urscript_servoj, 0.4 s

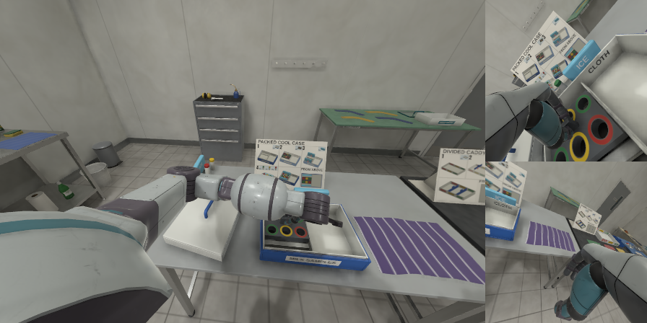R joints 86 102 -82 139 55 -52 51, 460 -424 232, 1 0 -100, 100 0 1, 60, tips 22 18 153, 30 98 155, 6 98 155. L joints 72 41 -75 116 26 -111 88, 621 185 100, -11 23 -97, -87 -50 -2, 6, tips 21 -43 152, 29 -69 154, 7 -69 154. Torso joints 525. Base. Head 39 34. Camera 151 56 699, 65 52 -56, 63 -78 0
servoj([1.4936, 1.7741, -1.4308, 2.4286, 0.9565, -0.8998, 0.8895]) # right
rq_move(126) # right
set_thumb([0.022, 0.018, 0.153]) # right
set_index([0.030, 0.098, 0.155]) # right
set_middle([0.006, 0.098, 0.155]) # right
servoj([1.2605, 0.7171, -1.3134, 2.0273, 0.4605, -1.9423, 1.5336]) # left
rq_move(243) # left
set_thumb([0.021, -0.043, 0.152]) # left
set_index([0.029, -0.069, 0.154]) # left
set_middle([0.007, -0.069, 0.154]) # left
set_torso([0.525])
set_base([0.000, 0.000, 0.0000])
set_head([0.6784, 0.5892])

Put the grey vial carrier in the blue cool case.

servoj([1.4934, 1.7748, -1.4311, 2.4282, 0.9571, -0.8988, 0.8887]) # right
rq_move(127) # right
set_index([0.030, 0.099, 0.155]) # right
set_middle([0.006, 0.099, 0.154]) # right
servoj([1.2356, 0.7125, -1.3381, 1.9991, 0.4294, -1.9021, 1.5490]) # left
rq_move(255) # left
set_thumb([0.025, -0.073, 0.141]) # left
set_index([0.029, -0.050, 0.145]) # left
set_middle([0.007, -0.059, 0.149]) # left
set_base([0.000, 0.000, 0.0002])
